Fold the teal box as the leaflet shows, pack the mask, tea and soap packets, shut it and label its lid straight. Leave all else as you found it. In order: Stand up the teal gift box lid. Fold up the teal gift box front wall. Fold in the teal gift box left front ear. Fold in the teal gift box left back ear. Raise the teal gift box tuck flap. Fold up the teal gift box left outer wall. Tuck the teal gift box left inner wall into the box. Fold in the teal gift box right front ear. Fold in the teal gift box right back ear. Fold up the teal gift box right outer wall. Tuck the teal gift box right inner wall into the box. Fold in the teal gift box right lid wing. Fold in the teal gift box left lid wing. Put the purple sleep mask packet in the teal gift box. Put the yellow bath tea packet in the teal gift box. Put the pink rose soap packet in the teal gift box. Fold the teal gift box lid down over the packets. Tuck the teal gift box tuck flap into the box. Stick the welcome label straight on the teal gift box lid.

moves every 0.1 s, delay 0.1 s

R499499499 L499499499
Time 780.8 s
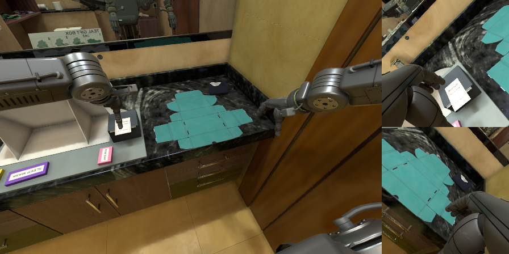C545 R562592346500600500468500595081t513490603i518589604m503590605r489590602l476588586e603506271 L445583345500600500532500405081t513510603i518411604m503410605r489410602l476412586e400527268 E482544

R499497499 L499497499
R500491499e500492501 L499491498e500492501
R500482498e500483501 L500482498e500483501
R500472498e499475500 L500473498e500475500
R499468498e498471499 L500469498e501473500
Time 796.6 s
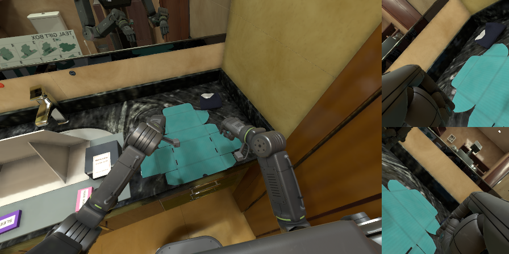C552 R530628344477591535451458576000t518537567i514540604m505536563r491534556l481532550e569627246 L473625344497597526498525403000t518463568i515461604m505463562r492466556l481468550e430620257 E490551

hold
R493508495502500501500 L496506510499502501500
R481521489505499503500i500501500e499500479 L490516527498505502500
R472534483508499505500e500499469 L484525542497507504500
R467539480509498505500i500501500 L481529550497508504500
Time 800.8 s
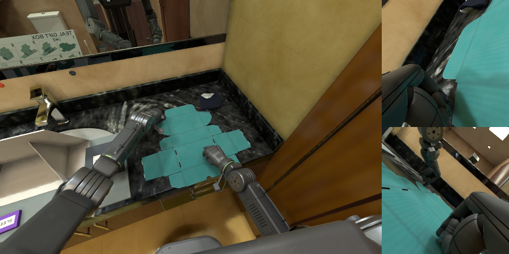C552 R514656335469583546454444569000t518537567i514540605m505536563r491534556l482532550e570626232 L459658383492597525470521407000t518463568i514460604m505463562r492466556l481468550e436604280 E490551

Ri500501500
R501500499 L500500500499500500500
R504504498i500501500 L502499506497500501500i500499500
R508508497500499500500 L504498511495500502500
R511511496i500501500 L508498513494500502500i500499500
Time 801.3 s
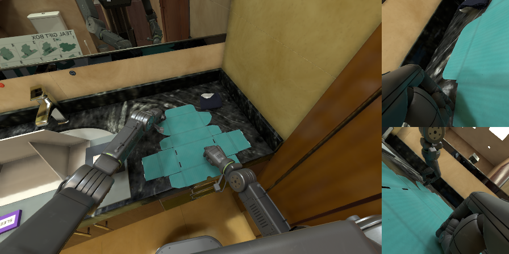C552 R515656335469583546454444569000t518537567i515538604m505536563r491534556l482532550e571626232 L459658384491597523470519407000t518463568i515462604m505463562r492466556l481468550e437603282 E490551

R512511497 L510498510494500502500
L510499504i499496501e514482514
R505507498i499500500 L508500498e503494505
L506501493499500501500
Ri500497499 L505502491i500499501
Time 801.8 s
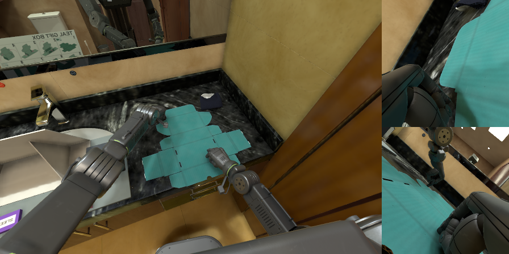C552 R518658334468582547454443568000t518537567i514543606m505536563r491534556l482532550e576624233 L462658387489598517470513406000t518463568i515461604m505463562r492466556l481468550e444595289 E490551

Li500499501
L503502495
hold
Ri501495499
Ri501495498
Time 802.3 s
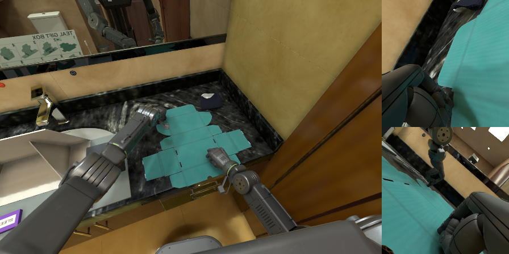C552 R518658334468582547454443568000t518537567i514543605m505536563r491534556l482532550e577624233 L463658385489598517470512406000t518463568i514457605m505463562r492466556l481468550e441597287 E490551

Ri501494498 Li501503499
L502499499498500500500
Ri501489496 L502494499495500501500i501504499
L502489498493500502500
L503484498492500502500
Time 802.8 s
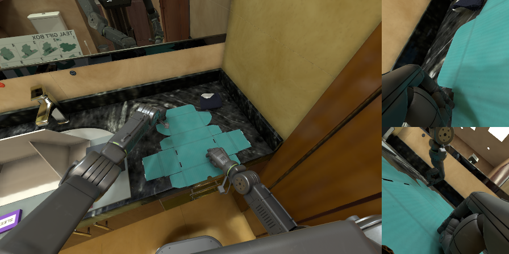C552 R518658334468582547454443568000t518537567i514544606m505536563r491534556l482532550e577624233 L463657385488598513470509405000t518463568i515459605m505463562r492466556l481468550e441597288 E490551

Ri502490496 L503480496493500502500i500504499
Ri502490496 L504478495493499502500i500505498
Ri502489496 L504478494494498502500i501506498
L505477493493497502500
L505476491494496502500i501509497
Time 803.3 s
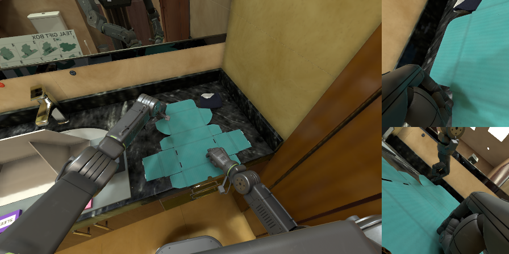C552 R519658334468582547454443568000t518537567i514543605m505536563r491534556l482532550e577624233 L464649383485599504471499404000t518463568i514455606m505463562r492466556l481468550e441594289 E490551

Ri502489496 L506476489494495502500i501508497
L505481490495496501500i501509497
Ri501489496 Li500500501
hold
Li500497501
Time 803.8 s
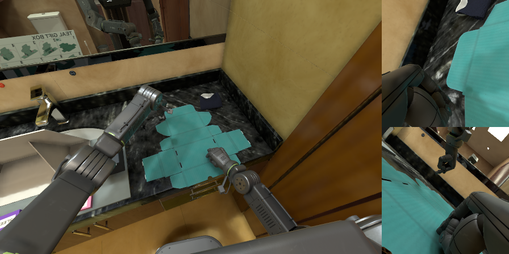C552 R518658334468582547454443568000t518537567i514542605m505536563r491534556l482532550e576624233 L465641380483598496476492403000t518463568i515462604m505463562r492466556l481468550e439593290 E490551

hold
Ri502489495
hold
Ri502488495
L501500501
Ri501489496 L502501501
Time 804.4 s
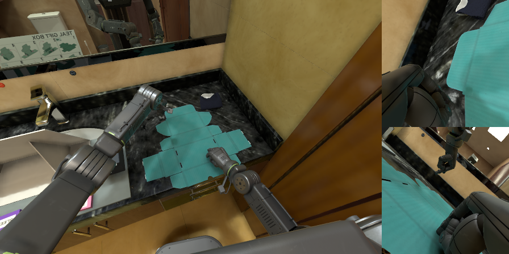C552 R519658334468582547454443568000t518537567i516542605m505536563r491534556l482532550e577624233 L465641380483598496476492403000t518463568i515461604m505463562r492466556l481468550e439593290 E490551

Ri499487494
hold
Ri502489496
Ri502490496
hold
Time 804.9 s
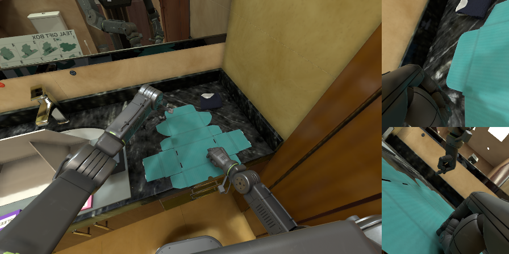C552 R519658334468582547454443568000t518537567i515540604m505536563r491534556l482532550e577624233 L466642380483598496476492403000t518463568i515461604m505463562r492466556l481468550e440593290 E490551

L500501500
L498507505503500498500
L496514509506499496500
Ri502490496 L494519511508498494500
L494522512510497492500
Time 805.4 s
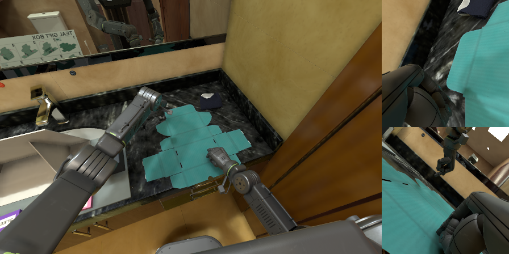C552 R518658334468582547454443568000t518537567i514540605m505536563r491534556l482532550e577624233 L465644382486599499477496403000t518463568i515461604m505463562r492466556l481468550e440593290 E490551

L494521512510495491500
Ri500490496 L494519512511493491500
L494517511510490491500
L495514509509490491500
L496508506507493494500
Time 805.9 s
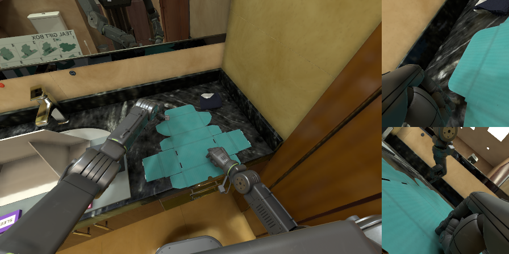C552 R519658334468582547454443568000t518537567i517541605m505536563r491534556l482532550e577624233 L463653388498599513487512402000t518463568i515461604m505463562r492466556l481468550e441595289 E490551

hold
R499507498i499490496 L499501500
hold
hold
hold
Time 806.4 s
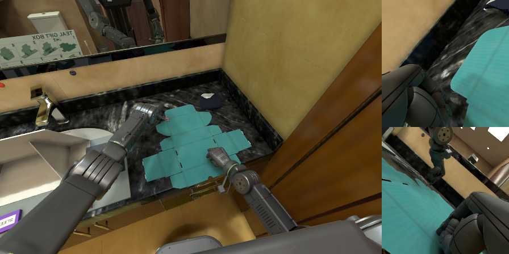C552 R519658334468582547454443568000t518537567i515540605m505536563r491534556l482532550e577624233 L462654389501598518492518402000t518463568i515461604m505463562r492466556l481468550e443596288 E490551

R501508499 L501502500499505505500
R501509499i501491496 L502504499498511509500
R501510499 L502505498498515512500
R501511499 L503506497498515512500e502490506
Ri502489495 L503508494499510509500
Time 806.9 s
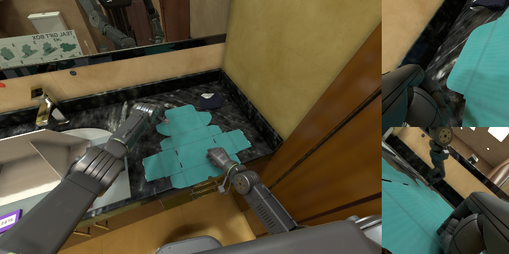C552 R518658334468582547454443568000t518537567i514542605m505536563r491534556l482532550e577624234 L462656389493598516478514403000t518463568i515461604m505463562r492466556l481468550e444594290 E490551

Ri502489495 L503508493
R500511501 L504507490
Ri503487494 L504505489
L503503492
L502503495i499499500
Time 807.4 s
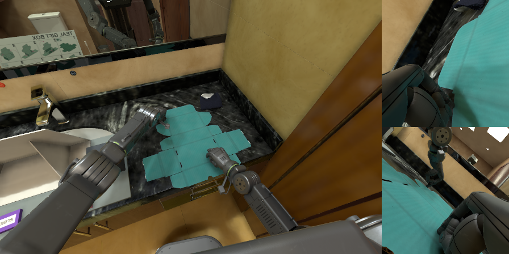C552 R518658335468582547454443568000t518537567i514542605m505536563r491534556l482532550e577624234 L463658385488598517471513405000t518463568i515458605m505463562r492466556l481468550e441596289 E490551

Ri503487495
Ri503486494 Li500502499
hold
Ri503486494
L501501500498500500500i500502499
L501497499495500501500
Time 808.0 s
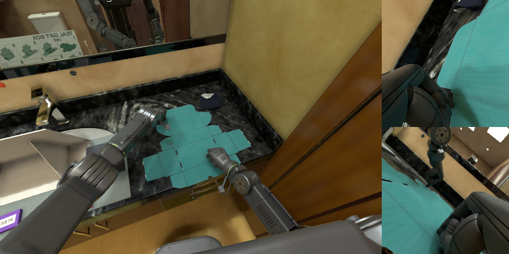C552 R518658335468582547454443568000t518537567i514542605m505536563r491534556l482532550e577624234 L464658385489598517471513405000t518463568i514459605m505463562r492466556l481468550e440598288 E490551

Ri504486494 L502492499493500502500
Ri504486494 L503487499493500502500
Ri504486494 L503483498493500502500i500503499
Ri504486494 L503482497494500502500
L503485497495500501500i501505498
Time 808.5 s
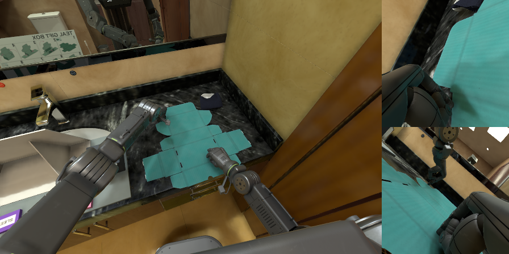C552 R519658334468582547454443568000t518537567i514541605m505536563r491534556l482532550e577624234 L464653384486599508471504404000t518463568i514457605m505463562r492466556l481468550e440595289 E490551

Ri504486494 L503490498
hold
Li501507498
Ri503487495
Li501507497
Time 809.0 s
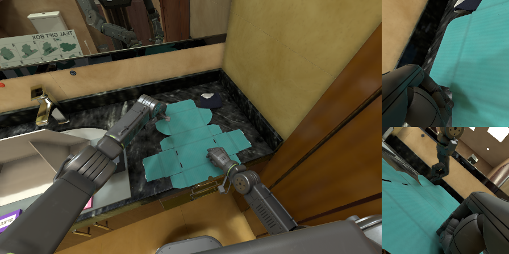C552 R519658334468582547454443568000t518537567i514540604m505536563r491534556l482532550e577624233 L464650383485599505471501404000t518463568i514457606m505463562r492466556l481468550e439594290 E490551

Ri503488495 L503499498499500500500
L504492496497499501500i501508497
L505483493495497501500i502513495
L506477490493495502500i502512496
L507476489493494501500i502513495
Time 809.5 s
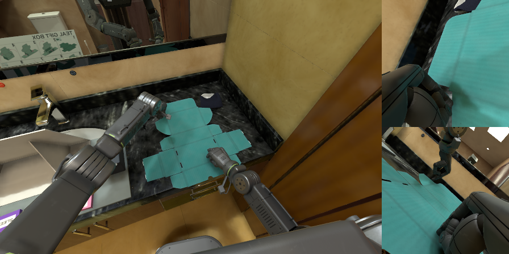C552 R519658334468582547454443568000t518537567i514540604m505536563r491534556l482532550e577624233 L464647382484599502473497404000t518463568i513454606m505463562r492466556l481468550e439593290 E490551

L506483491494496501500i503515494
L505491494i503516494
Li503518493
L504500497i503519493
Li502518493
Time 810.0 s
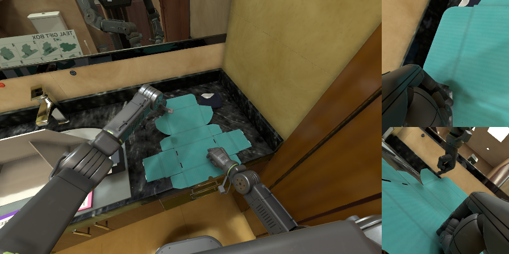C552 R519658334468582547454443568000t518537567i514540604m505536563r491534556l482532550e577624233 L465641380482598496478492403000t518463568i516455606m505463562r492466556l481468550e438592291 E490551

Ri503489495 Li500513495
Li500511495
hold
hold
Ri502490495
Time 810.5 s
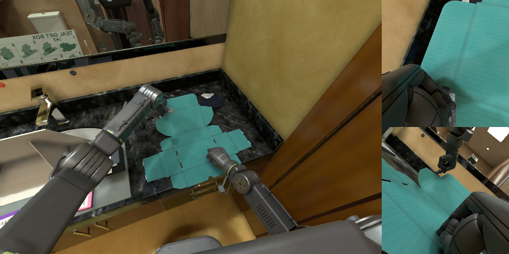C552 R519658334468582547454443568000t518537567i514539604m505536563r491534556l482532550e577624233 L465641380483598496478492403000t518463568i516462604m505463562r492466556l481468550e438592291 E490551

Ri502490496 L501507500501500499500i500509496
Ri502491496 L499514504504500497500i500508496
L497520508507499494500
Ri501492496 L497524510508498493500
L496524511509496492500
L495523511510494491500i500506497
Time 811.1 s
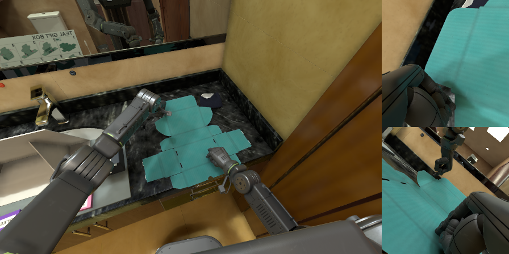C552 R519658335468582547454443568000t518537567i517540605m505536563r491534556l482532550e577624233 L464645382488599502478499402000t518463568i516463603m505463562r492466556l481468550e438593290 E490551

Ri501490495 L495521511510492490500t500499500i500505497
L496518512510490490500i499504498
Ri502489495 L497513510508491492500i499503498
L498508506505494495500i498495502
Ri502488495 Li499493503
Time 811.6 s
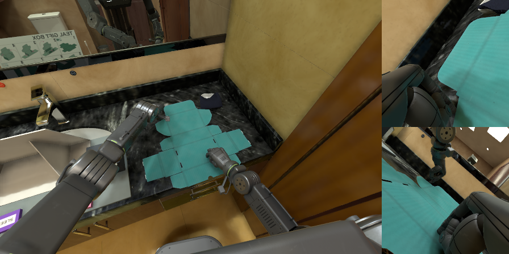C552 R518658334467582547454443568000t518537567i514543605m505536563r491534556l482532550e577624234 L462653388500599515490515402000t518463568i516468601m505463562r492466556l481468550e440596289 E490551

Li499493503
Ri502487495 L500501501
hold
Ri502487495
hold
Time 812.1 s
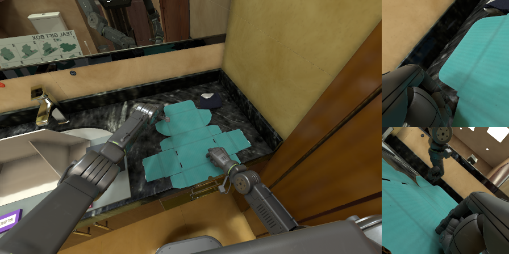C552 R519658335468582548454442568000t518537567i519543606m505536563r491534556l482532550e577624234 L462654388501599517493517402000t518463568i515460604m505463562r492466556l481468550e440596288 E490551

Ri498486494 L498500500
L498501501
L499501502
hold
hold
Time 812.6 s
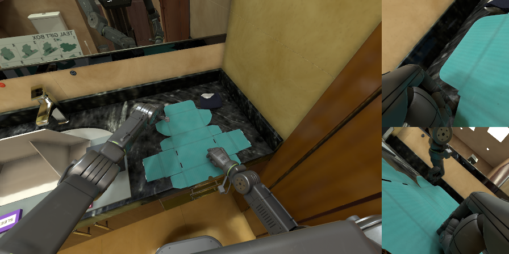C552 R518658335468582547454443568000t518537567i514541605m505536563r491534556l482532550e577624234 L462654388501599517493517402000t518463568i515460604m505463562r492466556l481468550e441596289 E490551

hold
L501506498503494500500
L502510495505489500500
L504509491505490500500
L505503488503493499500
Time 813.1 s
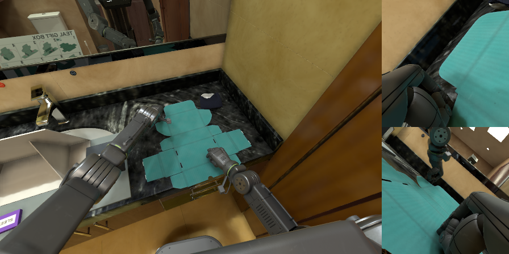C552 R518658335468582547454443568000t518537567i514541605m505536563r491534556l482532550e577624234 L462656388500598520500520402000t518463568i515460604m505463562r492466556l481468550e441598287 E490551

L504495488499496498500e488511489
L503488489497497497500e486506493
L503482491495498497500i500499500
L504479491494498496500i500499500
L504476490494499494500i500502499
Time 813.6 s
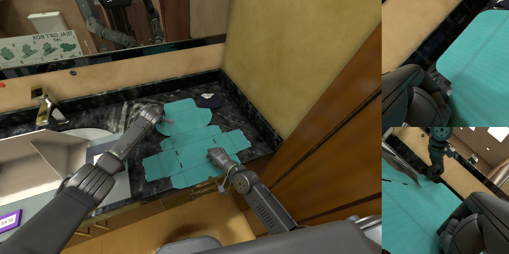C552 R518658335468582547454443568000t518537567i514541605m505536563r491534556l482532550e577624234 L463652383502598518507518402000t518463568i514457605m505463562r492466556l481468550e437603283 E490551

L504475489494499493500i500504499
L505474487495499493500
L505473486495498492500i501505499
Ri503487494 L506473484496497492500i501507498
L507473482497497491500i501505498
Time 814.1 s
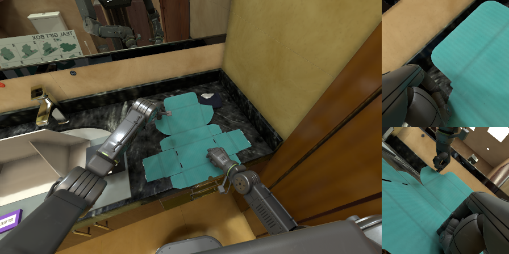C552 R518658334468582547454443568000t518537567i514541605m505536563r491534556l482532550e577624234 L465641377512599511511510401000t518463568i514456606m505463562r492466556l481468550e432604281 E490551

L508472480499497489500i501506498e484506490
L509472479502498486500i501505498e477504488
Ri504486493 L511471478505499485500i500503499e476506485
L515471476507501484500i500502499
Ri503486494 L520471474507505485500
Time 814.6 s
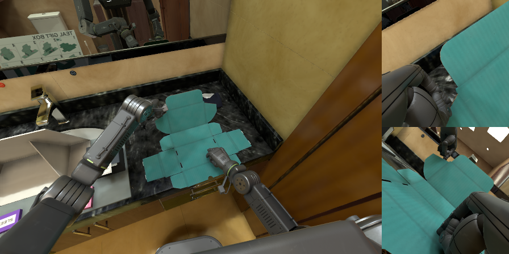C552 R519658335468582547454443568000t518537567i514542605m505536563r491534556l482532550e577624234 L469629369529595514516510402000t518463568i515462604m505463562r492466556l481468550e425606276 E490551

Ri503488495 L524471471507509487500
L526476467505511493500i500502499
Ri504485493 L527483463502511497500
L527489460499511502500i500501500
L526492461498510504500
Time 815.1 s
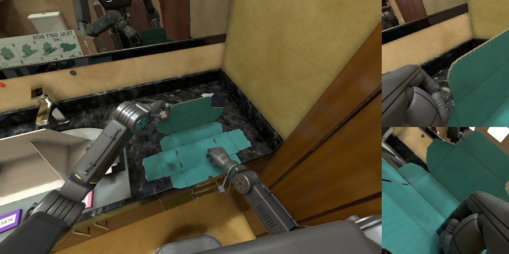C552 R519658335468582547454443568000t518537567i514542605m505536563r491534556l482532550e577624234 L480618355543589517505516401000t518463568i515461604m505463562r492466556l481468550e420610269 E490551

Ri505484493 L518496472
L510498486i500503499
L504500496
Ri505483492 L502500500499501500500
hold
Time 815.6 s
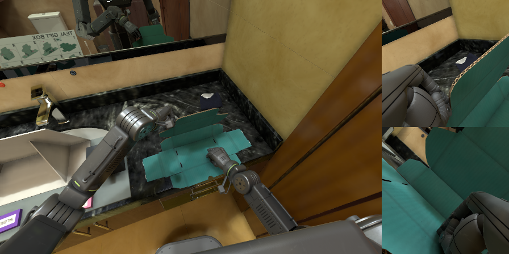C552 R518658335468582547454443568000t518537567i514541605m505536563r491534556l482532550e577624234 L485616346541590512498514401000t518463568i515461604m505463562r492466556l481468550e420611267 E490551

hold
hold
Li500501499
Ri505483492
L502501501
L503501501i500501500
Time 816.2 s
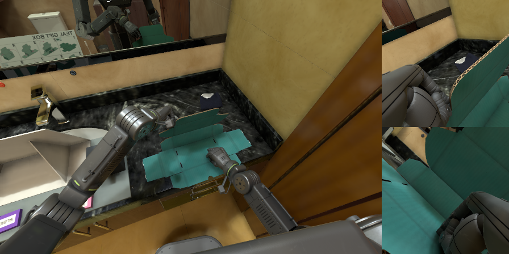C552 R518658335468582547454443568000t518537567i514541605m505536563r491534556l482532550e577624234 L485616346541590512497514401000t518463568i515462604m505463562r492466556l481468550e420611267 E490551

hold
hold
Li500499500
Ri506483491
hold
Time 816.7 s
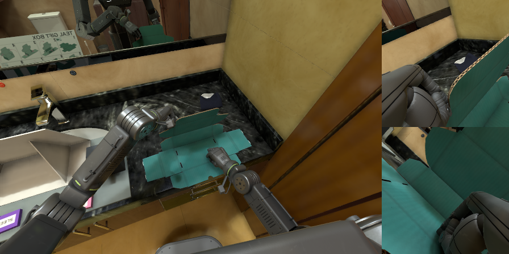C552 R519658335468582547454443568000t518537567i514541605m505536563r491534556l482532550e577624234 L486617346541590512497514401000t518463568i515461604m505463562r492466556l481468550e420611267 E490551

Ri506482491 Li499499501
Li499498501
L503502497500503502500i500499500
L507507489499508505500i500503499
Ri506481491 L511511482499514509500i500503499
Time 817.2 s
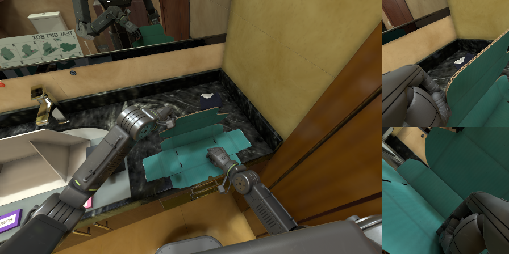C552 R518658335468582547454443568000t518537567i514541605m505536563r491534556l482532550e577624234 L486617345540591511495514401000t518463568i514458605m505463562r492466556l481468550e420611267 E490551

L513514478498517511500
L514516478498518511500i500503499
Ri506482491 L513518481498518511500
L511521487499518511500i500502499
L509524493500518511500
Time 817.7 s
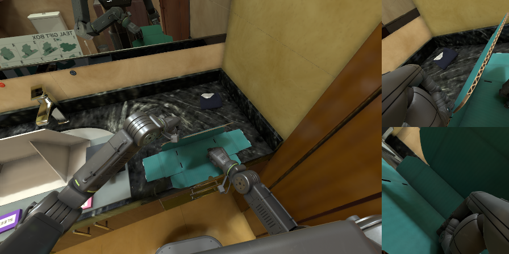C552 R518658335468582547454443568000t518537567i514540605m505536563r491534556l482532550e577624234 L491623336527596501470509405000t518463568i515461604m505463562r492466556l481468550e418610268 E490551

L507528499502517511500
L505531503503516511500
L502533506504513511500i500499500e501496505
L500533507504510510500
L500532507504507508500i499498500
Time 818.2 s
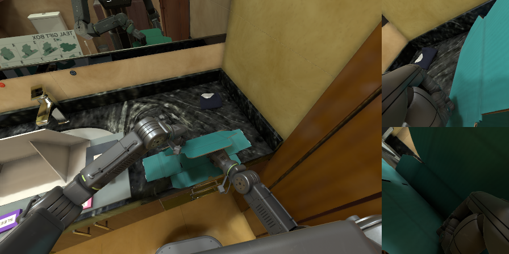C552 R518658335468582547454443568000t518537567i514540605m505536563r491534556l482532550e577624234 L492635336511599500447506415000t518463568i515462604m505463562r492466556l481468550e418608270 E490551

L500529505504504506500i499497501
L501526503503501504500i500501500
L501522500502500503500i499498501
L502520498i500503499
L501520497i500501500
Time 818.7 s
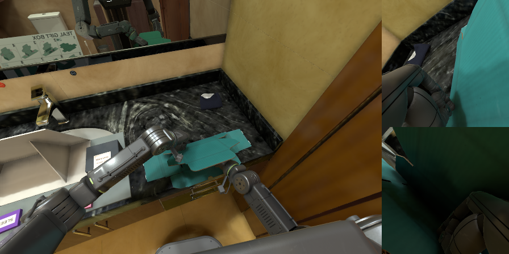C552 R518658335468582548454442568000t518537567i514541605m505536563r491534556l482532550e577624234 L492646338504600504443506418000t518463568i515461604m505463562r492466556l481468550e420610270 E490551

L501519496i500501499
L500517496i500502499
Li500502499
Ri506481490 Li500501500
Li500502499
Rm500501499 Li501503499
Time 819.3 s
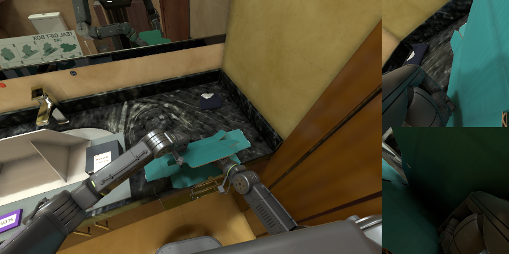C552 R518658335468582548454442568000t518537567i514542605m505536563r491534556l482532550e577624235 L493648338504600505443507418000t518463568i515464602m505463562r492466556l481468550e420611269 E490551

hold
hold
Li500504498
Li500504498
Ri506480490m500499501
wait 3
Ri506479490 Li501504498
hold
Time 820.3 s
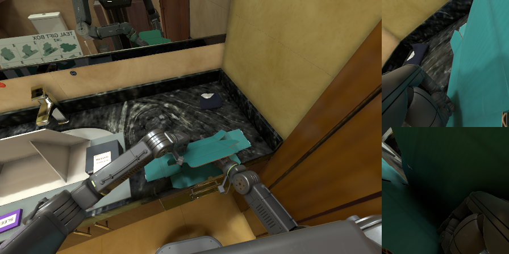C552 R518658335467582548454442568000t518537567i514542605m505536563r491534556l482532550e577624234 L493648338504600505443507418000t518463568i515465602m505463562r492466556l481468550e420611269 E490551

Ri506479489
hold
hold
Li500505498
hold
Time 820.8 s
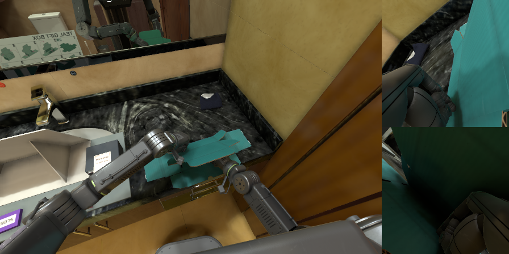C552 R518658335468582548454442568000t518537567i514541605m505536563r491534556l482532550e577624234 L493648338504600505443507418000t518463568i516465602m505463562r492466556l481468550e420611269 E490551

hold
L498506499i501505497
L497499502
Rm500501499 L497490503498499500500i501504498
Ri506479489 L497482502498497498500
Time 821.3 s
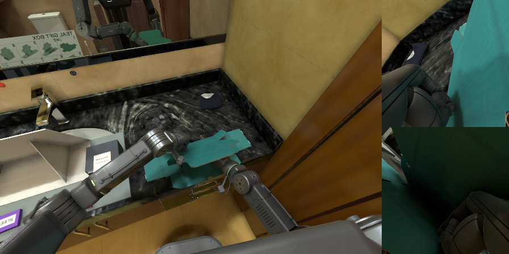C552 R518658335467582548454442568000t518537567i514541605m505536563r491534556l482532550e577624234 L492647338503600504443505418000t518463568i516464603m505463562r492466556l481468550e420610269 E490551

L497472498497494494500i500504498
L497466495496492492500
Rm500499501 L496462496495489490500
L495461498496486489500
L492460502497483489500
